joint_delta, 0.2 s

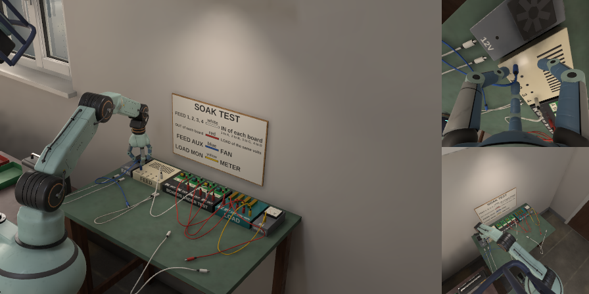R joints -16 49 62 -3 60 77, 602 183 86, 1 0 -100, 51 -86 0, 44, tips 0 -21 147, 44 25 147, -16 9 146. Torso joints 262. Base. Camera -757 -1201 1131, 74 51 -45, 58 -81 3

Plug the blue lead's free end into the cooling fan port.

R501502470501527497502t500500500i504502500m500500500
